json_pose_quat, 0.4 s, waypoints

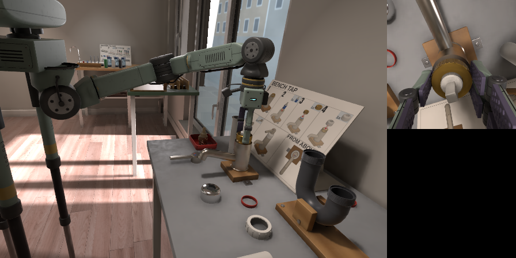R 804 -130 140, 1 0 -100, 20 98 0, 47. Base. Camera 546 -754 402, 14 92 -37, 99 -13 7
{"arm": {"position": [0.804, -0.130, 0.140], "rotation": [0.003, 0.100, 0.995, 0.000], "gripper": 0.047}, "base": [0.000, 0.000, 0.000]}

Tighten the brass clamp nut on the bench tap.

{"arm": {"position": [0.803, -0.129, 0.140], "gripper": 0.058}}
